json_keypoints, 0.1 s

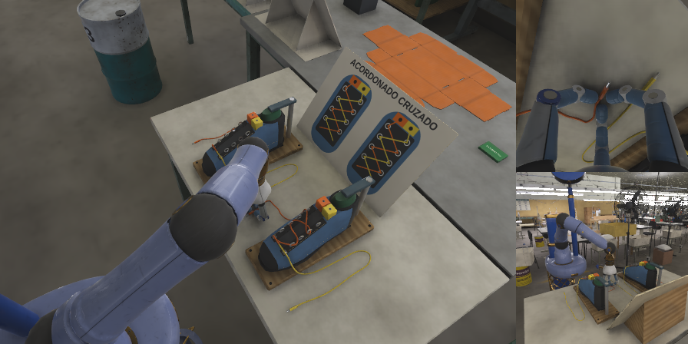R 532 175 1, 0 -1 -100, -2 100 -1, 14, tips 0 -15 133, 13 8 133, -13 7 133. Base. Camera 279 -277 856, 31 53 -79, 86 -50 0
{"arm": {"points": [531.5, 175.9, 121.2, 532.1, 158.0, 1.3, 531.3, 192.4, 1.1], "thumb": [0.0, -15.3, 132.9], "index": [12.8, 7.8, 133.0], "middle": [-13.3, 7.5, 132.9]}, "base": [0.0, 0.0, 0.000]}

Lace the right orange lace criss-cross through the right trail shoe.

{"arm": {"points": [531.6, 176.0, 118.1, 532.2, 158.1, -1.8, 531.4, 192.4, -2.0], "thumb": [0.0, -15.4, 132.8], "index": [13.0, 7.8, 133.0], "middle": [-13.4, 7.4, 132.9]}, "base": [0.0, -0.1, 0.000]}
